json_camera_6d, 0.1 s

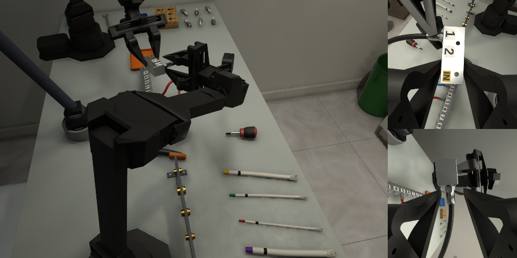R -64 -166 707, -78 -41 47, -1 -75 -66, 35. L -113 -178 728, 33 93 14, -88 36 -32, 30. Camera 672, 0 -65 -76
{"right": {"position": [-0.064, -0.166, 0.707], "rotation": [-0.630, 0.519, -0.578, -0.007, -0.748, -0.664], "gripper": 0.035}, "left": {"position": [-0.113, -0.178, 0.728], "rotation": [0.348, 0.013, -0.938, -0.878, 0.355, -0.321], "gripper": 0.030}}

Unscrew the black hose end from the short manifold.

{"right": {"position": [-0.063, -0.165, 0.707], "rotation": [-0.655, 0.426, -0.624, -0.150, -0.883, -0.445], "gripper": 0.035}, "left": {"position": [-0.113, -0.178, 0.728], "rotation": [0.349, 0.013, -0.937, -0.878, 0.355, -0.322], "gripper": 0.026}}
